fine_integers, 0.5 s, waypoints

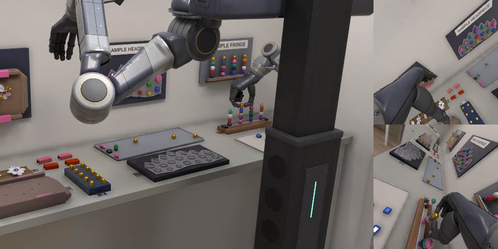R 457 -293 902, 1 5 -100, 22 97 5, 8, tips 17 28 107, 19 58 109, 6 43 74, -10 40 66, -21 39 60. L 356 401 1148, 0 0 -100, -100 0 0, 96, tips 15 12 123, 21 -106 124, 4 -106 125, -13 -107 122, -28 -104 102. Base. Camera -941 947 1434, 77 -55 -31, -57 -82 6
45738,-29255,90214,3423,31181,855,768,1746,2805,10653,1862,5823,10894,606,4321,7393,-969,4008,6625,-2104,3936,5976,35597,40093,114845,22178,-22186,-24,9600,1503,1198,12309,2110,-10565,12424,399,-10619,12530,-1255,-10691,12154,-2815,-10436,10223,0,0,0

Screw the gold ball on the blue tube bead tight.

45509,-29552,90178,16975,26133,726,0,1828,3596,10453,1938,5068,10473,613,4332,6937,-967,4007,6169,-2017,3943,5516,35438,40130,114898,22194,-22194,-14,9600,1504,1198,12309,2110,-10565,12424,399,-10618,12530,-1255,-10691,12154,-2815,-10436,10223,-1,-1,-1
